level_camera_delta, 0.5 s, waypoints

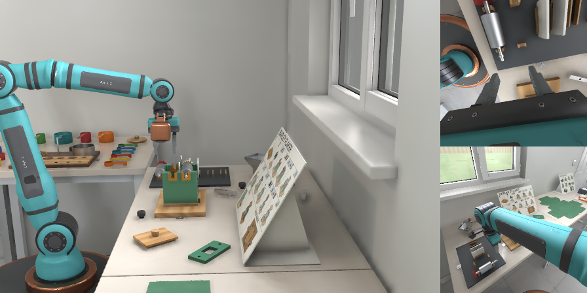R -212 463 1827, 1 100 -1, 100 -1 4, 57. Camera 586, 0 24 97, 100 2 0

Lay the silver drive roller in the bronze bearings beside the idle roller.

R468537575501502502500
